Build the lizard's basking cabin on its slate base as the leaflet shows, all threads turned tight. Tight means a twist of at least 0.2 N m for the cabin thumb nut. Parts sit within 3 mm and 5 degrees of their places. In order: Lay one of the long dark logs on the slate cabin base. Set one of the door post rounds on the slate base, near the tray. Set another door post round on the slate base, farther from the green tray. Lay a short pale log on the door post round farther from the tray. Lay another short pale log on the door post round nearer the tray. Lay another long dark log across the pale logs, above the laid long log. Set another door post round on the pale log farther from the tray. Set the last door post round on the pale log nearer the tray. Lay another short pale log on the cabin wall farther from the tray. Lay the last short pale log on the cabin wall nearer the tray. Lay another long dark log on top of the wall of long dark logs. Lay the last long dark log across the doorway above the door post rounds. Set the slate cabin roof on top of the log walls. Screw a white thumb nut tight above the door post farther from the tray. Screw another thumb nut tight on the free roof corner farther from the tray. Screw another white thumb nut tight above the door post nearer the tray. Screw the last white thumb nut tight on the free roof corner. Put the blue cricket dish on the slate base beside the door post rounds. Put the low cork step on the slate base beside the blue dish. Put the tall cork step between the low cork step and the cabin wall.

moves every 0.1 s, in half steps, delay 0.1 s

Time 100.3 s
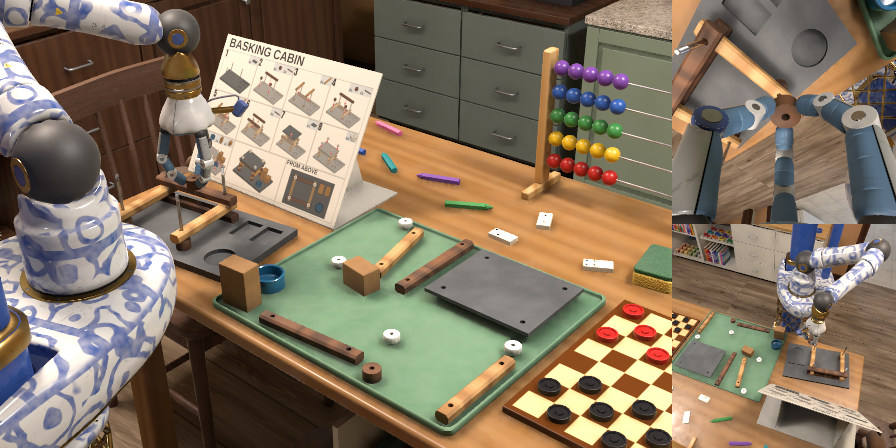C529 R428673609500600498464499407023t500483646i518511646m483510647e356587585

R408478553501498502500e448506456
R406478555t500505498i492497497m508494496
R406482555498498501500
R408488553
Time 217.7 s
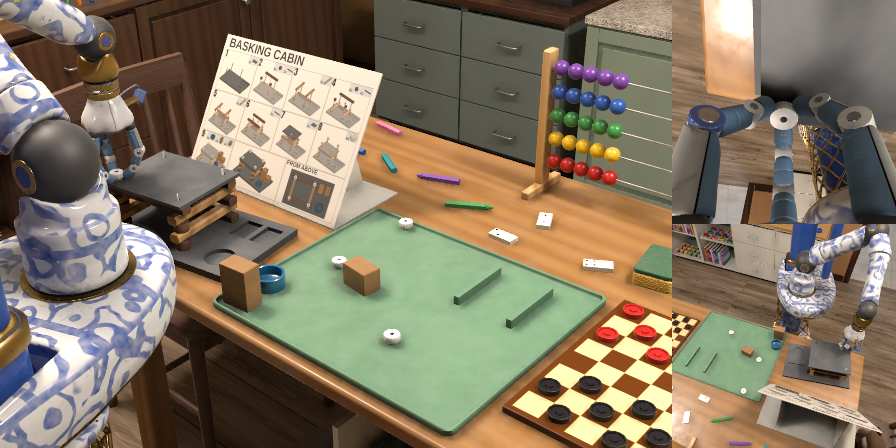C529 R391680629500600500541500409021t500482646i516509646m484509646e352575571

R500500500500612500500t500506498i491496496m507495496e466536501
R500500500500596500500t500502499i497498499m503498499
R500498500500574500500t500499500i501500500m500501500
R500498500500538500500t500499500i501501500m499501500
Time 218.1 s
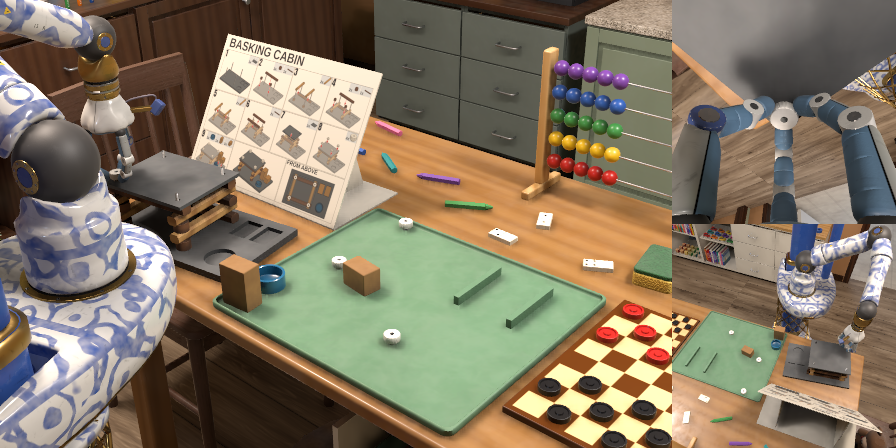C529 R391680629500600500464500407021t500482646i516509647m483509646e346582571

R500500500500504500500t500498500i501501500m498501500
R500500500500470500500t500498500i501502500m498500500
R502500499500442500500
R502500499500414500500e516480498
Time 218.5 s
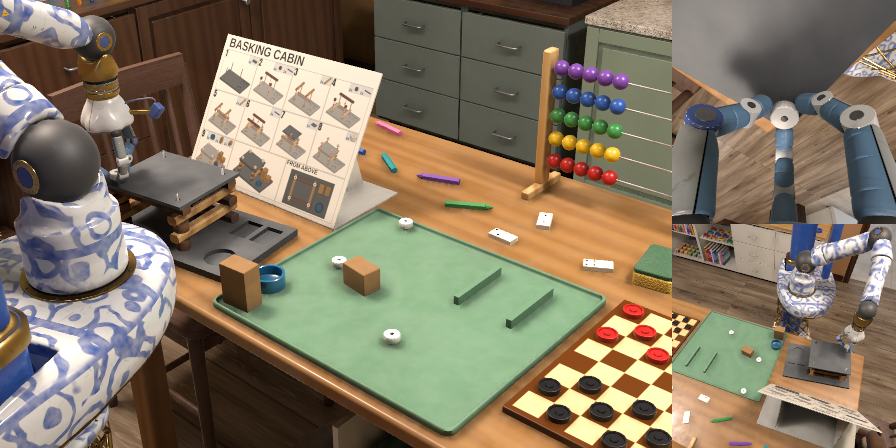C529 R391680629500600500456500410026t500479646i518510647m482511647e346582571

R500500500499396498500t500499500i502501500m499501500
R498498501500388500500t500499500
R500498500500386500500t500499500
R502500499500386500500t500499500
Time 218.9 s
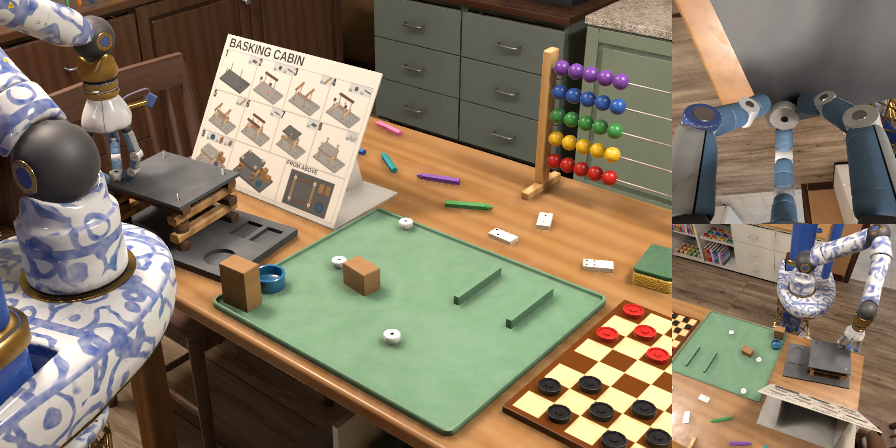C529 R390680629500600500525500403029t500478646i520511647m481511647e351577571

R500500500500386500500
R500498500500386500500e534472499
R502498499500386500500
R502500499500386500500
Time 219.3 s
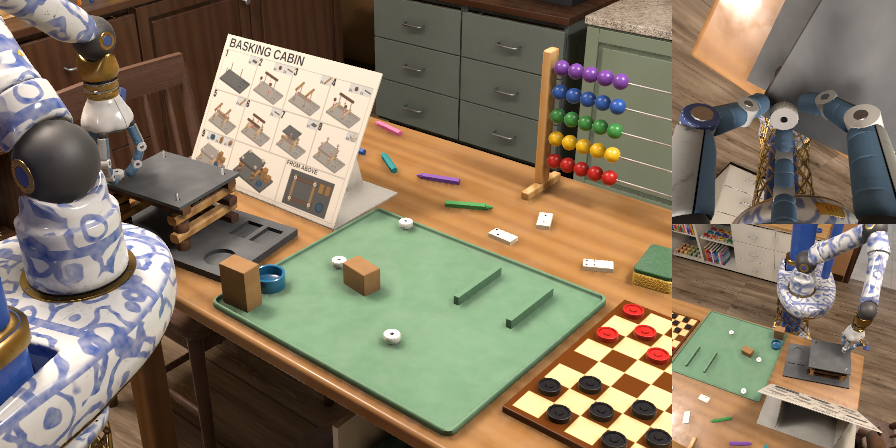C529 R391680629500600500589500453030t500477646i520511647m480512647e359570571

R500500500500386500500
R500498500500384500500e536480501
R500498500500386500500
R500500500500386500500
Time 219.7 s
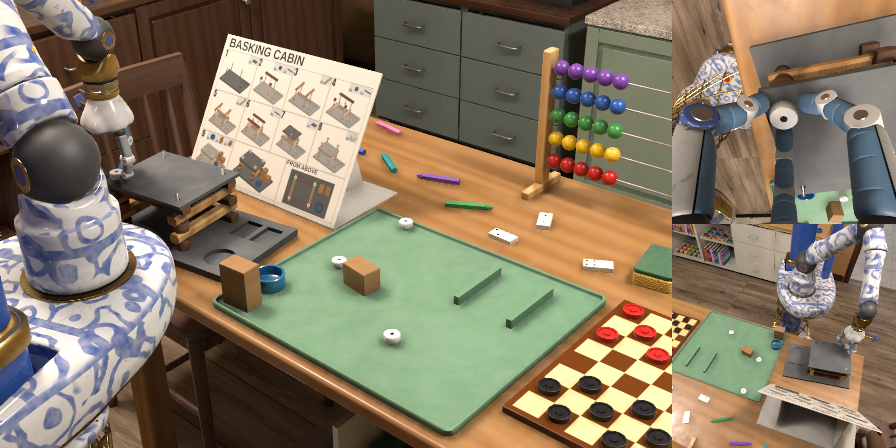C529 R391680629501600500594499534031t500477646i520511647m480512647e367565571

R500500500500386500500
R500498500498384501500
R500498500498386501500
R500498500500386500500e531490502
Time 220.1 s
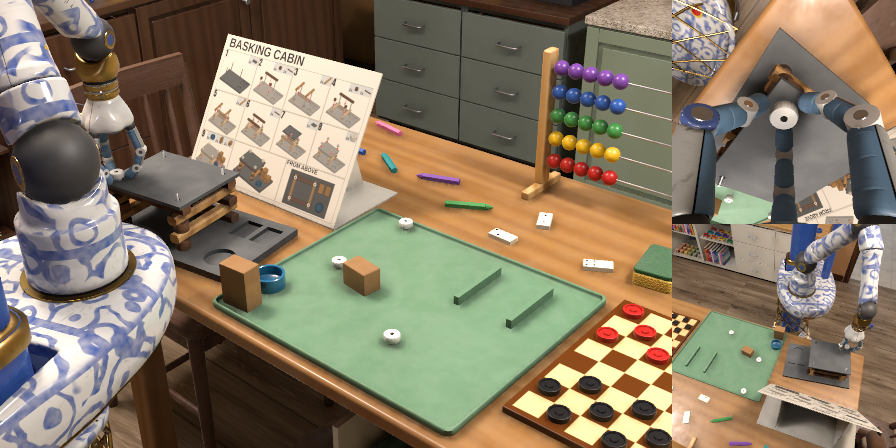C529 R391680629500600500538500593031t500477646i520511647m480512647e375561572

R500500500500386500500
R500500500500388500500
R500500500500386500500
R502500499500386500500
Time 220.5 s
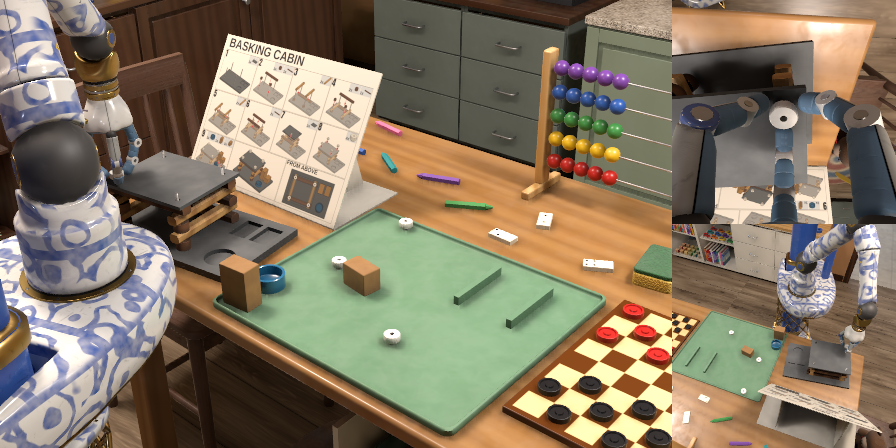C529 R390680629500600500457500590031t500477646i520511647m480512647e382559572

R500498500500386500500e527496503
R500498500500386500500
R500500500500386500500
R502500499500388500500
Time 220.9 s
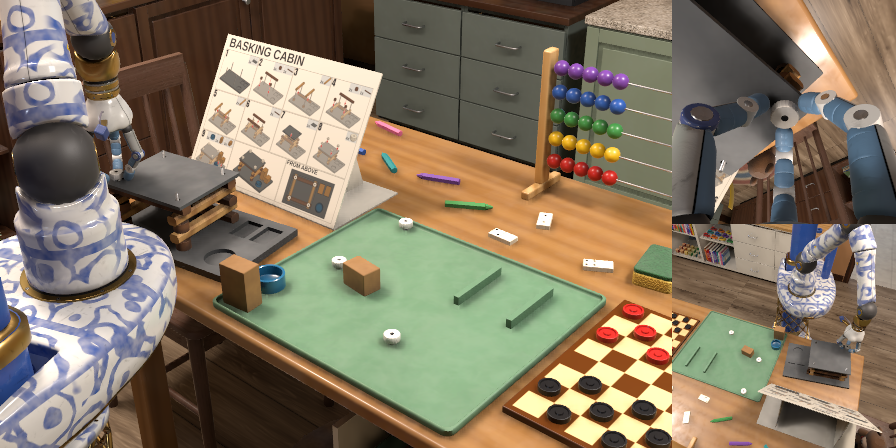C529 R390680629500600501404500528031t500477646i520511647m480512647e389558573

R500500500500386500500
R500500500500386500500
R500500500500388500500e524500502
R500498500500386500500
